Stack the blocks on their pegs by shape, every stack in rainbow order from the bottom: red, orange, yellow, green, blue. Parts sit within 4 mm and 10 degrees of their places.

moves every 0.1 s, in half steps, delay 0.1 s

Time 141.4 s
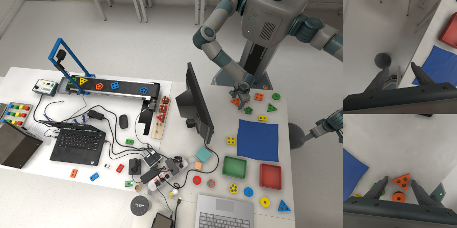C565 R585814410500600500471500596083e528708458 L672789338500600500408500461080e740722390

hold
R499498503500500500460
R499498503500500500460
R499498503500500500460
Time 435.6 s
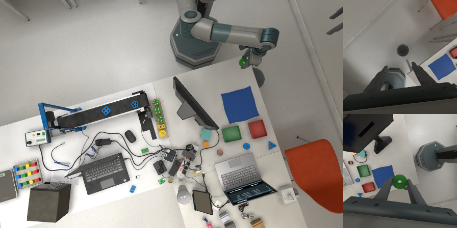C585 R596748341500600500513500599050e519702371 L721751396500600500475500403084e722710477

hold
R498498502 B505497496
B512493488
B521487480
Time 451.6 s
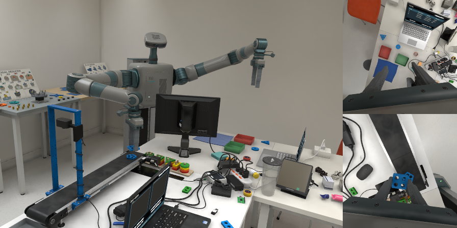C515 R460643602500600499446501584052e377564624 L641568708500600500502500400084e620527787

R594488599501454499500e583488469
R595488600501456499500
R597494599501458499500
R595502594501460499500
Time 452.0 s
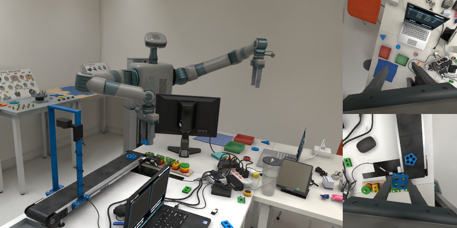C515 R477641619500600499425501566052e390561619 L641568708500600500502500400084e620527787

R587520583501468499500
R574540565501476499500e590518482
R545564537501486499500e564532490
R518580508e530540494
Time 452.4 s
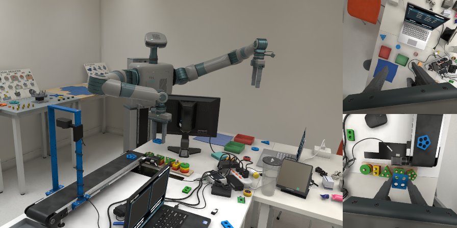C515 R492646633500600500414500550052e408562615 L641568709500600500502500400084e620527787

R495580488
R487568480
R486552485
R493534493
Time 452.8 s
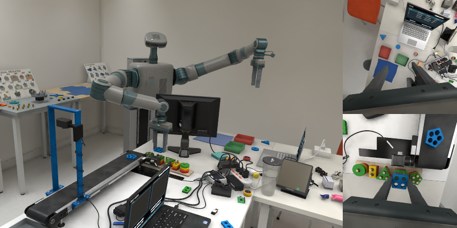C515 R492659631501600501413500549052e411569614 L641568708500600500502500400084e620527787

R497518500
hold
hold
hold
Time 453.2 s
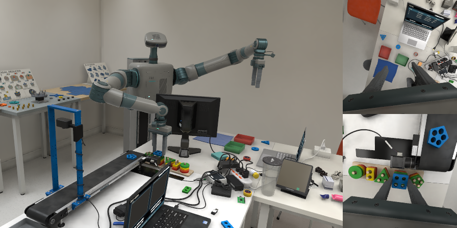C515 R492663631501600500413500549052e411572614 L641568709500600500502500400084e620527788

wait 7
R497498500
hold
hold
R497500500
R497504500
R497508503500498500500
R497510503
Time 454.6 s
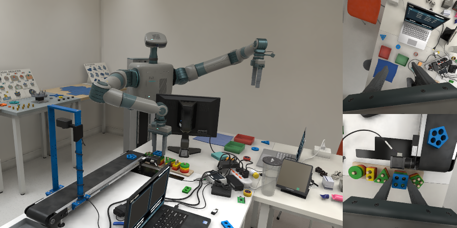C515 R491663631501600500413500549052e411572614 L641568709500600500502500400084e620527787

R499510501
R499512501
R499512501
R499512501
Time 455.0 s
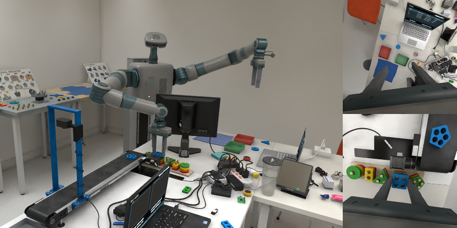C515 R491665631501600501412500548052e411573614 L641568709500600500502500400084e620527787

hold
hold
R497500500
R497500500499500499510
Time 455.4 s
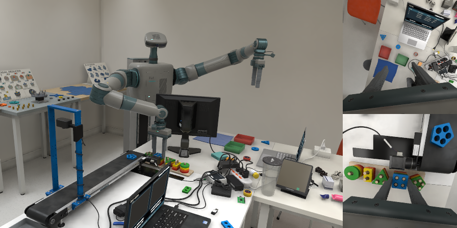C515 R491667631501600501412500548052e411574614 L641568709500600500502500400084e620527787

R499500501500500500508
R499498501
hold
hold
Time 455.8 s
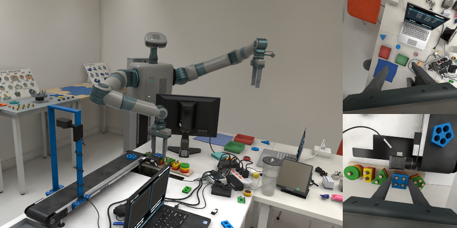C515 R491667631501600501412500548060e411574614 L641568709500600500502500400084e620527787

hold
R499482501
R497466503499502499500
R496450504499512499500
R491444508500522500500
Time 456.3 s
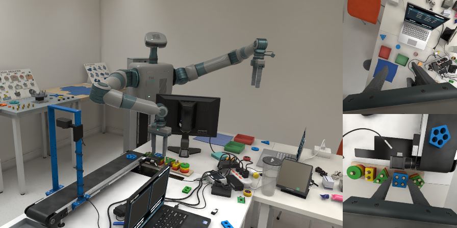C515 R491663631501600500413501549060e411573614 L641568708500600500502500400084e620527787

R483438508500532500500e483466502 Le499500493
R473436503500540500520e474464505
R459446497500544500500
R448462485501544501500
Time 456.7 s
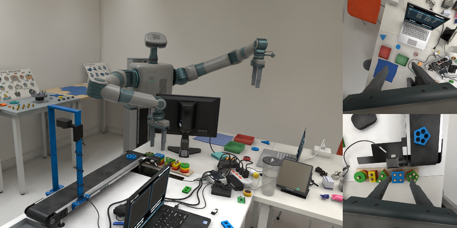C515 R488653632501600500424501565080e407567615 L641568709500600500502500400084e620527787

R443474477501544501500
R443482468501544501500
R446486465500546500500
R449490465500546500500
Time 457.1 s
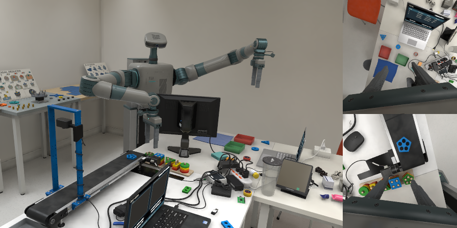C515 R479649627501600500445500583080e397565617 L641568709500600500502500400084e620527787

R450492467500546500500
R452492466500546500500
R453494467500546500500e460496515
R453498467499544501500e464498514
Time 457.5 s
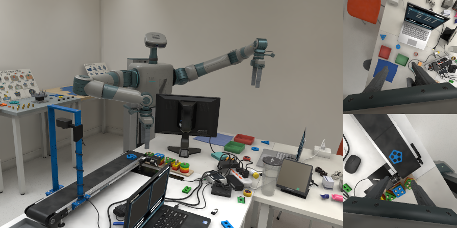C515 R470647621501600500470500596080e387565620 L641568709500600500502500400084e620527787

R452500468499544501500e467498514
R452502468500542500500
R453504470500538500500
R457506471500534500500
